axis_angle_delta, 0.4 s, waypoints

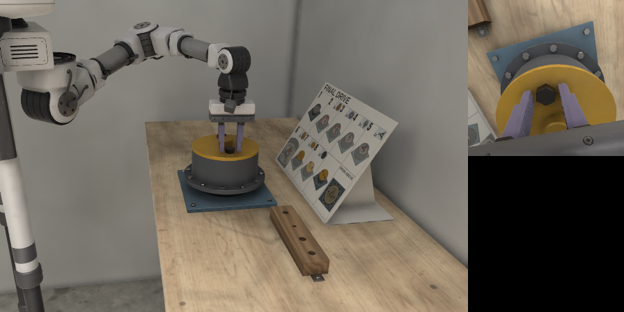R 636 -189 153, 0 1 -100, -93 36 1, 34. Base. Camera 67 -1140 574, 48 79 -37, 86 -51 4

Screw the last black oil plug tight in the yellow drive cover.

position: 0.0 0.0 0.0; rotation: 0.00 -0.01 1.00 52.7
